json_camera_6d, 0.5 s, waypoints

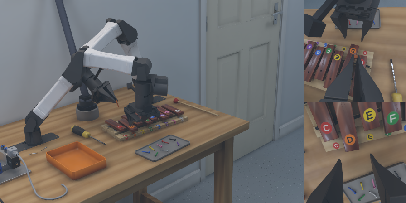R -63 78 1812, -2 88 47, 85 -23 47, 54. L -149 -7 1836, 67 71 -22, -70 52 -49, 7. Camera 796, -4 -93 -36
{"right": {"position": [-0.063, 0.078, 1.812], "rotation": [-0.521, -0.409, 0.750, 0.853, -0.226, 0.470], "gripper": 0.054}, "left": {"position": [-0.149, -0.007, 1.836], "rotation": [0.235, -0.479, -0.846, -0.704, 0.516, -0.488], "gripper": 0.007}}

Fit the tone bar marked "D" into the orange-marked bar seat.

{"right": {"position": [-0.072, 0.113, 1.827], "rotation": [-0.509, -0.423, 0.750, 0.859, -0.205, 0.468], "gripper": 0.054}, "left": {"position": [-0.149, -0.007, 1.836], "rotation": [0.235, -0.478, -0.846, -0.704, 0.516, -0.487], "gripper": 0.000}}
